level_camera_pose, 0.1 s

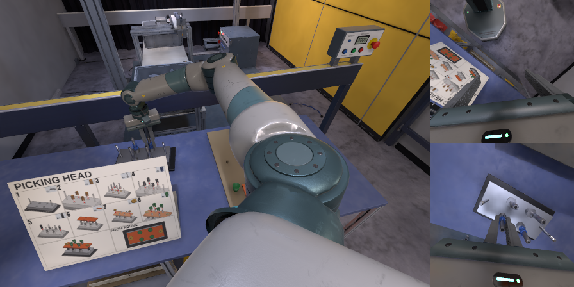R -290 637 635, 0 100 0, -91 0 -42, 18. L -464 352 -15, 0 100 0, -46 0 -89, 128. Base. Head -62 45. Camera 719, 0 70 71, 100 0 0
R427659409500600500409500458018 L384588246500600500454500411128 B500500500 E500500

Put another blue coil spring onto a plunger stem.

R427659409500600500409500458035
